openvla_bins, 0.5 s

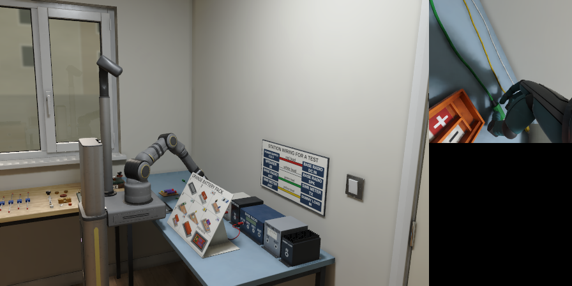R 5 370 2176, 12 99 -5, 85 -8 53, 10, tips 14 23 90, 15 55 91, 6 36 62. Base. Camera 760, 2 -98 -18

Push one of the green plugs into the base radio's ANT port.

128 128 129 128 128 128 15 128 128 127 128 126 128 128 128 128 128 128 128
